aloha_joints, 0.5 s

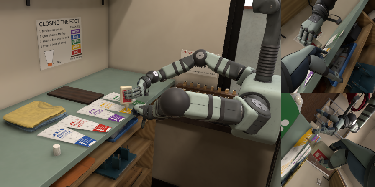R joints 110 9 27 64 -55 -20 -130, 625 74 880, 70 67 -25, -69 73 2, 23, tips 13 18 105, 17 54 106, 3 53 105, -12 52 102. L joints 114 46 46 120 -1 35 -71, 551 91 786, 44 -24 -86, -75 43 -51, 60, tips 12 10 103, 13 -88 104, 5 -37 63, -9 -34 55. Torso joints 533. Base. Camera 78 1109 1331, 39 -85 -35, -90 -43 4
[1.997, 0.797, 0.798, 2.102, -0.024, 0.613, -1.239, 0.74, 0.012, 0.010, 0.103, 0.013, -0.088, 0.104, 0.005, -0.037, 0.063, -0.009, -0.034, 0.055, 1.920, 0.149, 0.469, 1.112, -0.957, -0.354, -2.265, 0.29, 0.013, 0.018, 0.105, 0.017, 0.054, 0.106, 0.003, 0.053, 0.105, -0.012, 0.052, 0.102, 0.533, 0.000, 0.000, 0.000]

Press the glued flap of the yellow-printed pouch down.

[1.993, 0.807, 0.827, 2.108, 0.008, 0.614, -1.232, 0.74, 0.013, 0.010, 0.104, 0.012, -0.089, 0.104, 0.005, -0.037, 0.063, -0.009, -0.033, 0.056, 1.916, 0.148, 0.469, 1.109, -0.956, -0.355, -2.267, 0.10, 0.012, 0.033, 0.102, 0.017, 0.046, 0.103, 0.004, 0.048, 0.104, -0.011, 0.051, 0.102, 0.534, 0.000, 0.000, 0.000]
